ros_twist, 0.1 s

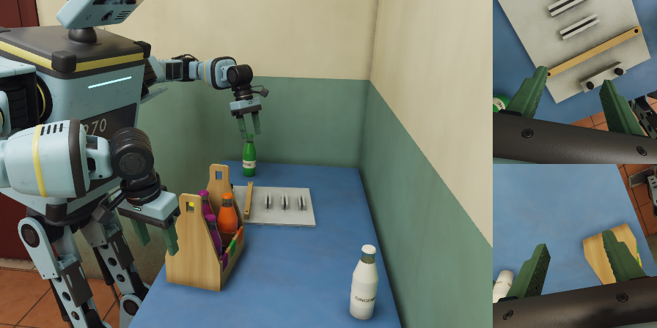R 462 -308 253, 2 25 -97, -100 10 0, 60. L 342 459 254, 26 -9 -96, -33 -95 0, 60. Base. Camera 902 -921 697, -36 86 -35, 92 39 1

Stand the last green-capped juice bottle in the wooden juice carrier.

right_twist: {linear: {x: 0.000, y: 0.000, z: 0.000}, angular: {x: 0.00, y: 0.00, z: 0.00}}
right_gripper: {position: 0.060}
left_twist: {linear: {x: -0.111, y: 0.218, z: -0.046}, angular: {x: 0.14, y: 0.37, z: -0.08}}
left_gripper: {position: 0.060}
cmd_vel: {linear: {x: 0.000, y: 0.000}, angular: {z: 0.00}}
